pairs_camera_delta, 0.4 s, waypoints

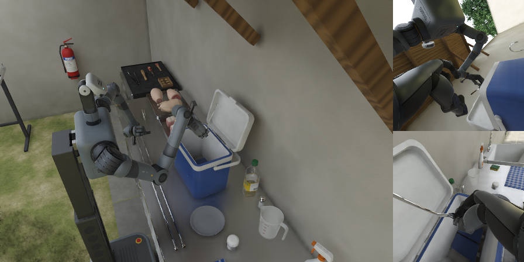R 54 -2 1598, 37 19 91, 58 72 -39, 0, tips 17 40 122, 24 53 124, 6 51 124, -13 46 120. L -321 9 1836, 98 -5 -20, 21 5 98, 27, tips 17 -16 108, 27 -76 109, 6 -44 75, -13 -40 67. Camera 1363, 1 -80 -60

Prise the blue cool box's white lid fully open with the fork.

R: position x=+0 y=+1 z=-1 rotation rx=+0.2 ry=+0.1 rz=-0.2 thumb thumb_x=+6 thumb_y=+32 thumb_z=-17 index index_x=-2 index_y=-22 index_z=-12 middle middle_x=+0 middle_y=-17 middle_z=-11 ring ring_x=+0 ring_y=-3 ring_z=-1 | L: position x=+0 y=-1 z=-1 thumb thumb_x=+0 thumb_y=+1 thumb_z=+0 index index_x=+0 index_y=-1 index_z=+0 middle middle_x=+0 middle_y=+0 middle_z=+0 ring ring_x=+0 ring_y=+0 ring_z=+0
